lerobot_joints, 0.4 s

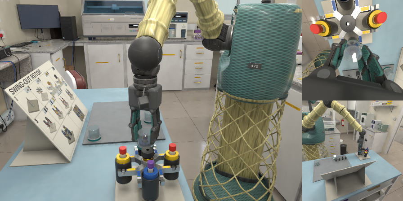R joints 131 7 5 82 -11 -49 -2, 874 -254 143, 1 0 -100, 11 -99 0, 42. Torso joints 679. Camera 1387 5 475, -84 -40 -37, -43 90 1
{"j1.pos": 131.0, "j2.pos": 6.9, "j3.pos": 4.8, "j4.pos": 82.0, "j5.pos": -10.5, "j6.pos": -49.1, "j7.pos": -1.5, "grip.pos": 37, "t1.pos": 679.5}

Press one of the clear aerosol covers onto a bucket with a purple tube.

{"j1.pos": 130.0, "j2.pos": 6.9, "j3.pos": 4.9, "j4.pos": 81.7, "j5.pos": -10.5, "j6.pos": -48.5, "j7.pos": -1.6, "grip.pos": 29, "t1.pos": 679.1}
